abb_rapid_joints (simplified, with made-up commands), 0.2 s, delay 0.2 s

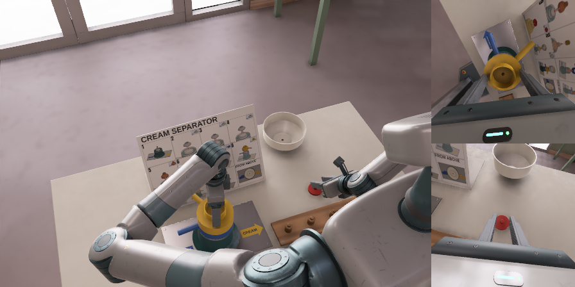R joints 59 46 -122 118 -5 -69 -66, 502 -252 861, 64 0 -77, 0 -100 0, 36. L joints 52 36 -70 115 61 -98 -39, 500 160 989, 0 0 -100, 94 -34 -1, 92. Torso joints 917. Camera -117 435 2130, 58 -26 -77, -43 -90 -2
T_ROB_R: MoveAbsJ [59.0,46.2,-122.2,118.4,-5.5,-69.4,-66.4], v10, fine, tool0;
T_ROB_R: g_MoveTo 35.8;
T_ROB_L: MoveAbsJ [51.9,36.4,-70.3,115.3,60.9,-98.2,-38.7], v10, fine, tool0;
T_ROB_L: g_MoveTo 92.2;
Set_torso [917.5];

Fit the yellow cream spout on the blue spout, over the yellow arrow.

T_ROB_L: MoveAbsJ [51.7,36.4,-70.5,115.1,60.4,-97.9,-38.9], v10, fine, tool0;
